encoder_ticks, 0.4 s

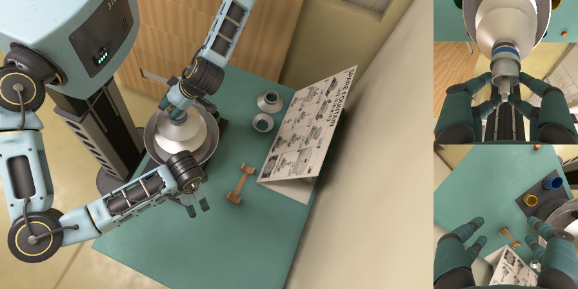R joints 51 53 -68 114 65 -89 -86, 414 -201 241, 0 1 -100, -79 61 0, 68, tips 19 -42 131, 19 42 131, -19 42 131, -19 -42 131. L joints 100 16 -109 108 -55 75 -9, 260 -3 341, -50 1 -87, -1 -100 -1, 37, tips 19 26 130, 19 -28 131, -19 -6 126, -19 7 125. Torso joints 859. Base. Camera 570 -400 1143, -16 38 -91, 91 42 1
2623,2652,1276,3342,2788,1036,1065,68,19,-42,131,19,42,131,-19,42,131,-19,-42,131,3184,2227,810,3276,1427,2903,1943,37,19,26,130,19,-28,131,-19,-6,126,-19,7,125,859,0,0,2048

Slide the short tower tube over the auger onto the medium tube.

2623,2651,1276,3341,2788,1036,1064,68,19,-42,131,19,42,131,-19,41,131,-19,-41,131,3172,2222,800,3270,1414,2893,1939,22,19,9,126,19,-1,123,-19,-3,124,-19,4,124,859,0,0,2048
